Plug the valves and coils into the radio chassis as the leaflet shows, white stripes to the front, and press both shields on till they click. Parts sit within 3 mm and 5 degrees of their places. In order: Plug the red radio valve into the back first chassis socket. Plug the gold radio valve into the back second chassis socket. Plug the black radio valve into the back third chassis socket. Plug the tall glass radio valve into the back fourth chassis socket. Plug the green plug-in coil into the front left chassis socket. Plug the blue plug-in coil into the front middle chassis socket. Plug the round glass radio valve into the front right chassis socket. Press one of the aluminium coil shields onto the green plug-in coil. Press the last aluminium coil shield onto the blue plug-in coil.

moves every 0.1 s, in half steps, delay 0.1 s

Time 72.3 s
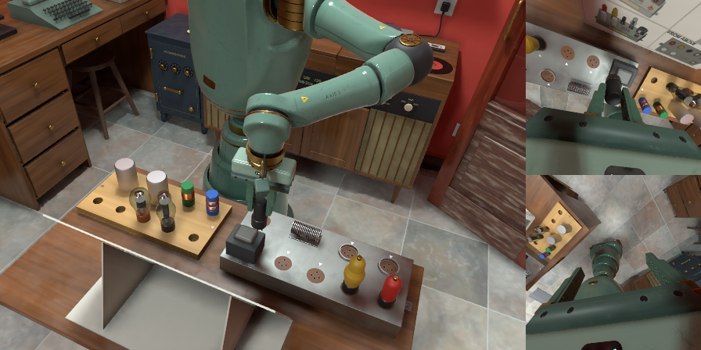C541 R392580517500600501435500576110e380542586 L511652393499600501404499529027e571582427

L595524460500508500500
L592534463498506498500
L584542466498506498500e520506517
L565548473
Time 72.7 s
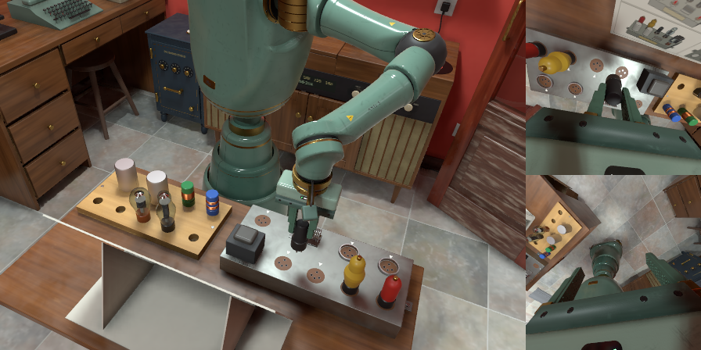C541 R392580517500600501435499576110e380542586 L532658385500600501406500534027e579582433

L543552482500502500500
L524546489498502500500
L511534496
L502518500
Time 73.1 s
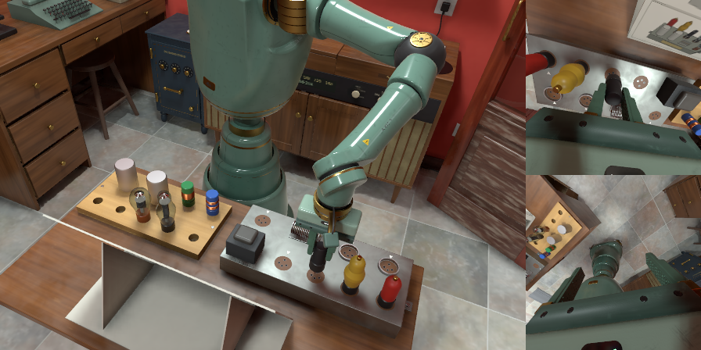C541 R392580517500600501435499576110e380543586 L540669382500600501407500536027e579583433

hold
hold
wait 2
L502500500
L502504500
